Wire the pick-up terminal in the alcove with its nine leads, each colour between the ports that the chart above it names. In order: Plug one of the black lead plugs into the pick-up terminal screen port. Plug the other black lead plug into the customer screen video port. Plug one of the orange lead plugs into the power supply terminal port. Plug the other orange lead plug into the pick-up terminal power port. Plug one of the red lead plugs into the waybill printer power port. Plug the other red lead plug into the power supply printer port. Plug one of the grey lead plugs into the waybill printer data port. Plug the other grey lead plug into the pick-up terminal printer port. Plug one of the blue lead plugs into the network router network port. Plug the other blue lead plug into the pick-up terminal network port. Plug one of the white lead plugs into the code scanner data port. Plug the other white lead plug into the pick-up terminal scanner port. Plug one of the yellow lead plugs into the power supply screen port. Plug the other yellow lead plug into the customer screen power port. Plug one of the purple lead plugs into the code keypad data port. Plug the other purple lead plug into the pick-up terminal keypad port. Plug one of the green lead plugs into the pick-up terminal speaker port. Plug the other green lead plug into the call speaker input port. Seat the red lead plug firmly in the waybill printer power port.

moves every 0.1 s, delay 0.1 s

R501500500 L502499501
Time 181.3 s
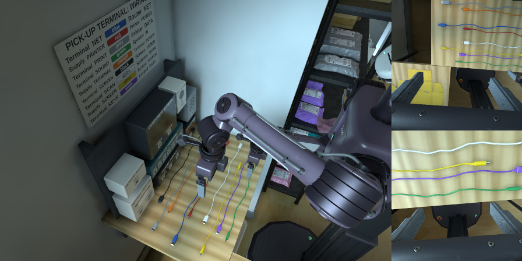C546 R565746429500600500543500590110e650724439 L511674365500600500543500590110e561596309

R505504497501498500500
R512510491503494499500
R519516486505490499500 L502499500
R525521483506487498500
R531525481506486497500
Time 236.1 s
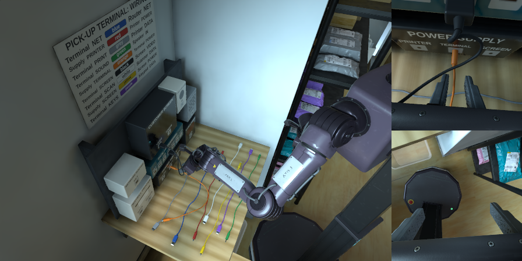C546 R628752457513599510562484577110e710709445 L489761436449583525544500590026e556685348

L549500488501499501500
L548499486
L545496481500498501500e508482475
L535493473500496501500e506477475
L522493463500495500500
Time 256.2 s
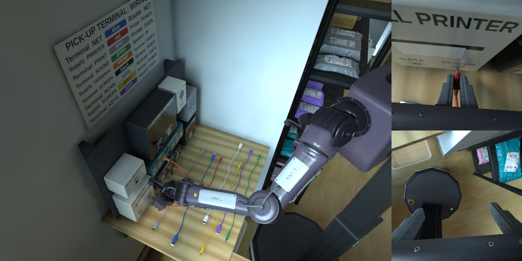C546 R628752457513599510562484577110e710708445 L454764397449582525543499590010e553680346

L497498502
L495497502
L494497503500500501500
L493497503
L492497504
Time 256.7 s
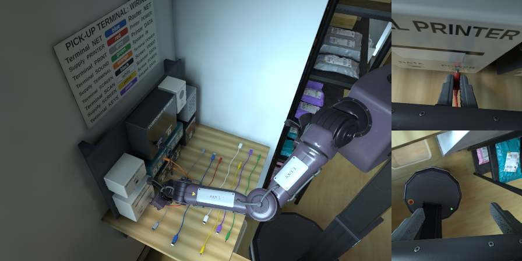C546 R628752457513599510562484577110e710708445 L453764397450583525544500590010e551680348

L490497504
L491497504
hold
L497497501
L500497500
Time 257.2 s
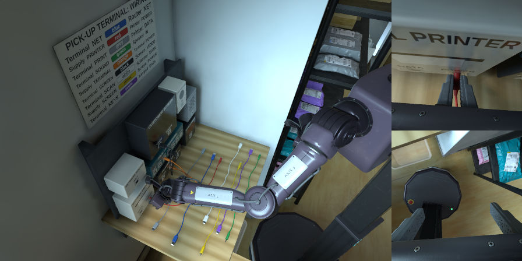C546 R628752457513599510562484577110e710709445 L452764398450583525544500590010e550680349

L501498500
L502498499
hold
hold
hold
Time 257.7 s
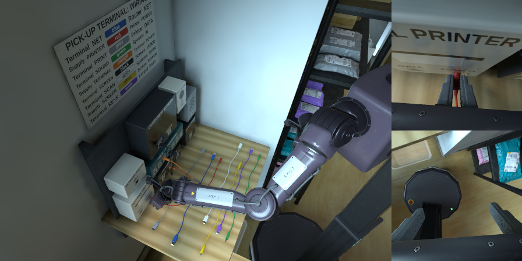C546 R628752457513599510562484577110e710708445 L452764398449582525544500590010e551680348

hold
L503497499
L503497498
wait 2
L503497498500500500512
hold
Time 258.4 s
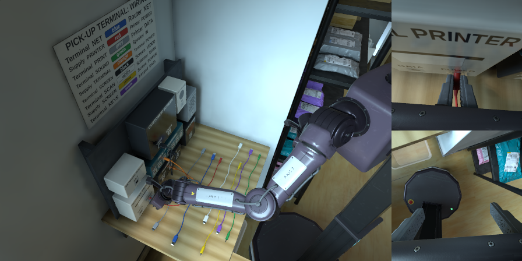C546 R628752457513599510562484577110e711708445 L452764398449582525544499590010e551680347

hold
hold
hold
L501499500
L503498499
